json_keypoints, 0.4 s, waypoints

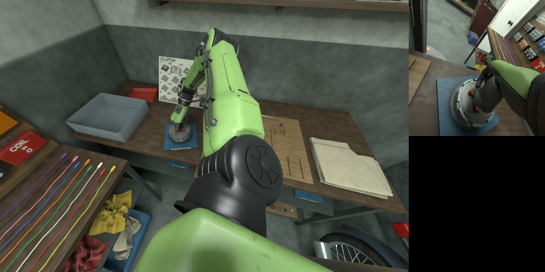R 393 -472 97, 1 -3 -100, 20 98 -3, 0, tips 17 36 107, 20 56 109, 6 44 71, -10 41 62. Base. Head -66 52. Camera 81 -68 663, 25 -56 -79, -91 -41 0
{"arm": {"points": [391.8, -468.3, 216.7, 391.0, -482.3, 97.1, 394.9, -462.7, 96.4], "thumb": [16.6, 35.7, 106.7], "index": [19.9, 56.5, 108.7], "middle": [6.1, 44.0, 70.7], "ring": [-10.1, 41.5, 62.5]}, "base": [0.0, 0.0, 0.000], "head": [-1.153, 0.909]}

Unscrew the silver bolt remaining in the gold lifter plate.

{"arm": {"points": [391.0, -468.5, 216.7, 390.2, -482.5, 97.1, 394.1, -462.9, 96.5], "thumb": [14.6, 45.2, 102.7], "index": [21.7, 47.4, 104.9], "middle": [6.1, 44.0, 70.4], "ring": [-10.1, 41.4, 62.1]}}
